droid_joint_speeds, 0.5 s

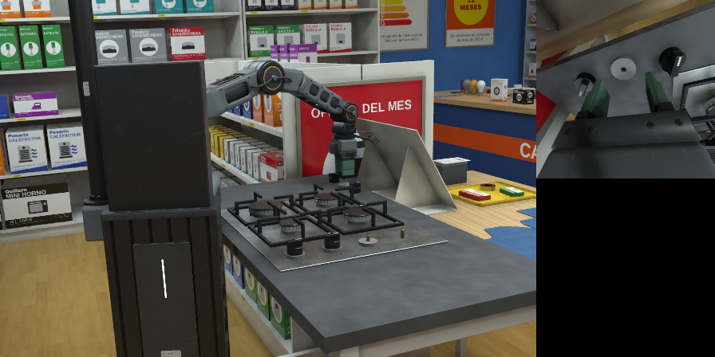R joints 53 65 53 0 62 25, 423 -490 58, -1 1 -100, -98 -20 0, 57. Torso joints 574. Base. Camera -1466 -247 470, 98 0 -22, -1 -100 -5

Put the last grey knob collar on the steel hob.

[0.00, 0.02, -0.04, 0.00, 0.01, 0.00, 0.40, 0.000, 0.000, 0.000, 0.000]
